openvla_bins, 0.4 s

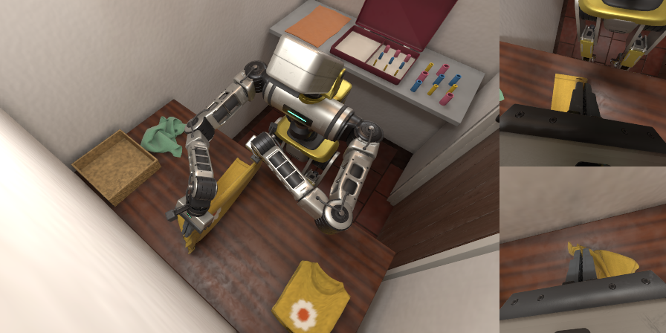R -201 210 833, -37 72 59, -76 -60 25, 3. L 43 -42 991, 1 12 99, 77 63 -8, 3. Base. Camera 1811, 3 -51 -86

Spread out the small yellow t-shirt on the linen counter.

155 165 148 127 125 130 3 155 165 147 126 125 128 1 128 128 128
